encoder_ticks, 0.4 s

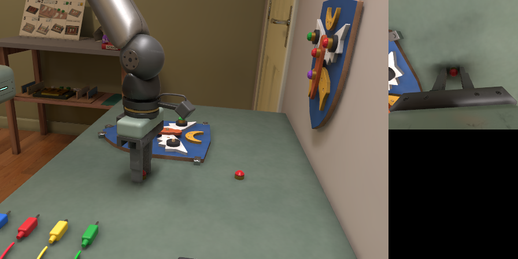R joints 9 50 -6 94 7 37 -9, 583 -129 14, 0 0 -100, -17 -98 0, 30. Torso joints 477. Camera 727 -701 332, -7 93 -36, 99 10 6
2155,2616,1985,3116,2131,2466,1946,30,477

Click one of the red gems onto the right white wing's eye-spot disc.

2155,2615,1984,3116,2131,2467,1947,0,477
